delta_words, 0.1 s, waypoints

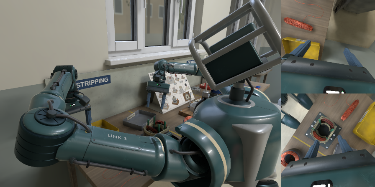R 73 343 803, -15 92 -37, -99 -17 0, 62. L -248 332 554, 0 100 0, -73 0 -69, 110. Base. Camera 521, 0 32 95, 100 0 0

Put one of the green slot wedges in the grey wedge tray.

R right 1 down 4 tipnear 5 cw 8 close 27 L right 0 B500499500
